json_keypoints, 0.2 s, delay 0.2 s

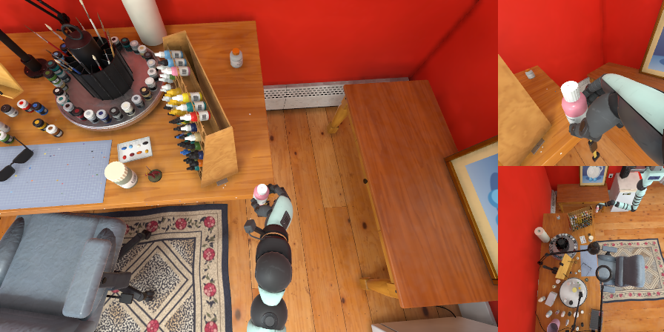R 421 -54 142, 58 40 -71, 57 -82 0, 36, tips 15 20 125, 23 71 125, 5 71 126, -12 43 56, -28 40 51. Base. Camera 255 -4 813, 36 -3 -93, -8 -100 0
{"arm": {"points": [351.6, -102.6, 226.6, 405.1, -31.3, 141.5, 437.0, -77.1, 141.5], "thumb": [15.2, 20.0, 124.7], "index": [22.6, 70.7, 125.3], "middle": [5.0, 71.0, 125.6], "ring": [-11.8, 42.6, 55.7], "little": [-27.8, 40.2, 51.1]}, "base": [0.0, 0.0, 0.000]}

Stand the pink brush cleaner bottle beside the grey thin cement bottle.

{"arm": {"points": [353.7, -103.9, 227.7, 411.6, -38.7, 142.7, 435.1, -72.4, 142.7], "thumb": [17.5, 34.2, 122.5], "index": [22.6, 63.8, 123.8], "middle": [5.0, 64.7, 123.6], "ring": [-11.6, 42.7, 55.6], "little": [-27.4, 39.5, 50.7]}, "base": [72.0, -35.4, -0.002]}
